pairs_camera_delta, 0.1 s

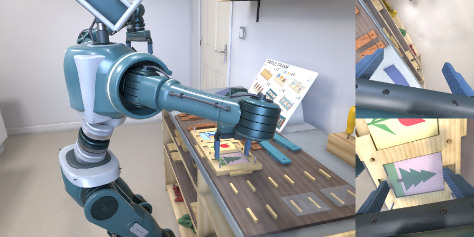R 192 124 951, -1 92 39, 98 -7 20, 101. L -181 -296 1287, 3 93 35, -87 -15 47, 110. Base. Camera 515, -2 -93 -36

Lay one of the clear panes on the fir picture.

R: position x=+0 y=+1 z=+0 grip=-10 | L: position x=+0 y=+0 z=+0 | base forward=+0 left=+0 turn_left=+0.0
